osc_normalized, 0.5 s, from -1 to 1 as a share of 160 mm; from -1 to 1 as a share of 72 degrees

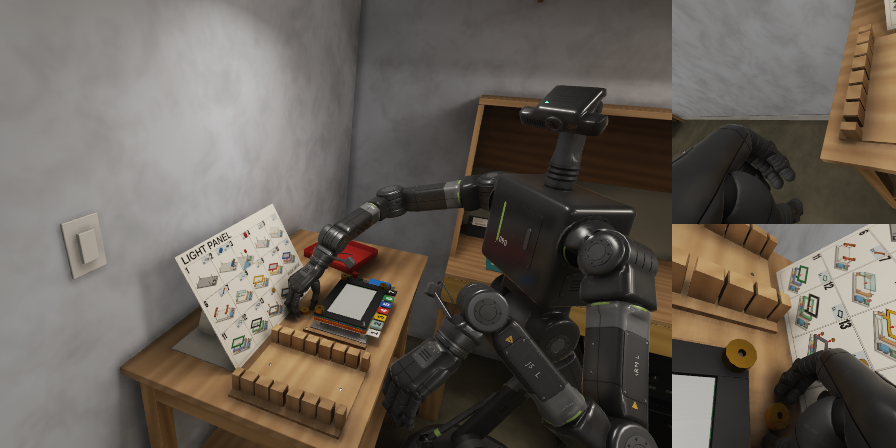R 578 -141 8, 0 0 -100, 86 50 0, 38, tips 15 20 125, 24 74 125, 6 73 125, -10 40 66, -21 39 59. L 433 321 124, 0 0 -100, -97 -24 0, 18, tips 15 -30 125, 21 -63 125, 4 -64 126, -13 -64 121, -27 -65 109. Base. Camera 651 786 656, -15 -92 -37, -99 14 6

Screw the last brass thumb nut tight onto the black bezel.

[0.000, 0.000, 0.000, 0.000, 0.000, 0.000, 0.91, -0.001, 0.083, 0.000, 0.001, -0.071, 0.001, 0.005, -0.070, 0.001, 0.000, 0.000, 0.000, 0.000, 0.000, 0.000, 0.000, 0.000, 0.000, 0.000, 0.000, 0.000, 0.62, 0.000, 0.000, 0.000, 0.000, 0.000, 0.000, 0.000, 0.000, 0.000, 0.000, 0.000, 0.000, 0.000, 0.000, 0.000, 0.000, 0.000, 0.000]
